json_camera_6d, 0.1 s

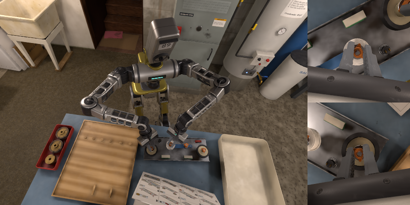R -12 271 939, 22 78 58, -77 51 -38, 17. L 105 253 964, -32 76 56, -76 -56 33, 18. Base. Camera 1014, 5 -55 -83
{"right": {"position": [-0.012, 0.271, 0.939], "rotation": [0.595, 0.366, -0.716, -0.773, 0.506, -0.383], "gripper": 0.017}, "left": {"position": [0.105, 0.253, 0.964], "rotation": [-0.563, 0.321, -0.762, -0.762, -0.559, 0.327], "gripper": 0.018}, "base": [0.000, 0.000, 0.000]}

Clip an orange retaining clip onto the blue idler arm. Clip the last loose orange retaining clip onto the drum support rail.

{"right": {"position": [-0.012, 0.270, 0.938], "rotation": [0.596, 0.369, -0.713, -0.772, 0.509, -0.381], "gripper": 0.000}, "left": {"position": [0.103, 0.259, 0.974], "rotation": [-0.565, 0.326, -0.758, -0.761, -0.562, 0.325], "gripper": 0.000}, "base": [0.000, 0.000, -0.001]}
